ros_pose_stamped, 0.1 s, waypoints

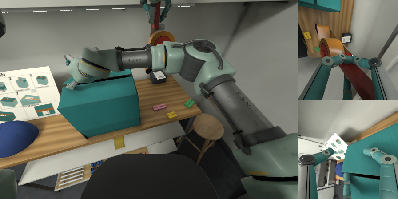R 511 312 1121, 51 71 -48, -27 -39 -88, 84, tips 0 -49 147, 44 25 146, -45 21 146. L 606 -23 1300, 57 -2 -82, 52 78 34, 14, tips 0 14 143, 7 7 137, -16 -13 146. Base. Head 0 45. Camera 106 -3 1374, 71 0 -71, 0 -100 0
right_pose: {position: {x: 0.5112, y: 0.3116, z: 1.1206}, orientation: {x: -0.820, y: 0.259, z: -0.157, w: 0.485}}
right_gripper: {position: 0.0840}
right_thumb: {thumb_x: 0.0000, thumb_y: -0.0493, thumb_z: 0.1467}
right_index: {index_x: 0.0444, index_y: 0.0252, index_z: 0.1464}
right_middle: {middle_x: -0.0450, middle_y: 0.0210, middle_z: 0.1458}
left_pose: {position: {x: 0.6059, y: -0.0228, z: 1.2999}, orientation: {x: 0.316, y: 0.899, z: 0.088, w: 0.288}}
left_gripper: {position: 0.0138}
left_thumb: {thumb_x: 0.0000, thumb_y: 0.0136, thumb_z: 0.1429}
left_index: {index_x: 0.0071, index_y: 0.0070, index_z: 0.1369}
left_middle: {middle_x: -0.0165, middle_y: -0.0133, middle_z: 0.1458}
base: {forward: 0.0000, left: 0.0000, turn_left: 0.000}
head: {pan: 0.001, tilt: 0.782}

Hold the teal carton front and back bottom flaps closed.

right_pose: {position: {x: 0.5012, y: 0.3116, z: 1.1506}, orientation: {x: -0.824, y: 0.266, z: -0.153, w: 0.476}}
right_gripper: {position: 0.1172}
right_thumb: {thumb_x: 0.0000, thumb_y: -0.0519, thumb_z: 0.1467}
right_index: {index_x: 0.0476, index_y: 0.0425, index_z: 0.1453}
right_middle: {middle_x: -0.0666, middle_y: 0.0526, middle_z: 0.1413}
left_pose: {position: {x: 0.6059, y: -0.0208, z: 1.2999}, orientation: {x: 0.320, y: 0.898, z: 0.080, w: 0.292}}
left_gripper: {position: 0.0153}
left_thumb: {thumb_x: 0.0010, thumb_y: -0.0036, thumb_z: 0.1339}
left_index: {index_x: -0.0163, index_y: 0.0055, index_z: 0.1204}
left_middle: {middle_x: 0.0139, middle_y: 0.0216, middle_z: 0.1078}
base: {forward: -0.0002, left: 0.0004, turn_left: 0.000}
head: {pan: 0.018, tilt: 0.781}
